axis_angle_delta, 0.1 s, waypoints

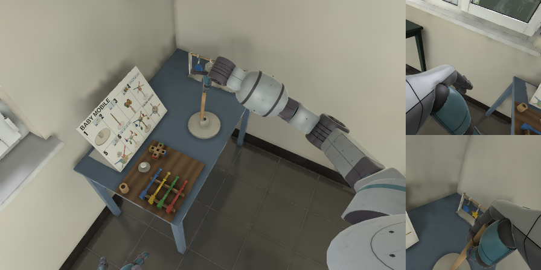R 827 -439 294, 16 12 -98, 59 -81 -1, 4, tips 21 44 153, 34 72 155, 8 65 153. L 547 262 222, 43 -54 -72, -63 -75 19, 119, tips 21 14 152, 30 -130 154, 6 -130 154. Base. Camera 248 224 1251, 36 -41 -84, -73 -68 2

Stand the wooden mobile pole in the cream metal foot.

right position: -0.4 0.1 -0.4; rotation: -0.97 0.24 0.00 2.7; gripper: 0.0; thumb: 0.5 1.8 -0.6; index: -0.3 -1.6 -0.6; middle: 0.0 -0.2 -0.1
left position: 0.0 0.0 0.0; thumb: 0.0 0.0 0.0
base: 0.0 0.0 0.0
